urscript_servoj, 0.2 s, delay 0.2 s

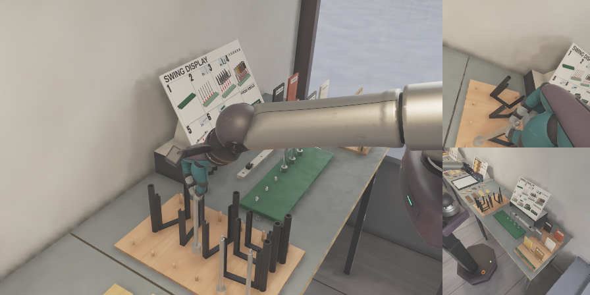R joints -73 64 -73 96 34 41 49, 573 141 259, 3 -3 -100, 69 -72 4, 0, tips 15 37 124, 18 56 126, 6 45 62, -10 42 56, -22 42 51. Torso joints 831. Base. Camera 393 773 773, 17 -83 -53, -98 -21 1
servoj([-1.2666, 1.1148, -1.2668, 1.6669, 0.6011, 0.7135, 0.8513])
rq_move(255)
set_thumb([0.015, 0.037, 0.124])
set_index([0.018, 0.056, 0.126])
set_middle([0.006, 0.045, 0.062])
set_ring([-0.010, 0.042, 0.056])
set_little([-0.022, 0.042, 0.051])
set_torso([0.831])
set_base([0.000, 0.000, 0.0000])

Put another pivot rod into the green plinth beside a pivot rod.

servoj([-1.2774, 0.8821, -1.3683, 1.8020, 0.5044, 0.6651, 0.6499])
set_thumb([0.018, 0.051, 0.120])
set_index([0.019, 0.043, 0.120])
set_ring([-0.010, 0.042, 0.057])
set_little([-0.021, 0.041, 0.052])
set_base([0.000, 0.000, -0.0001])
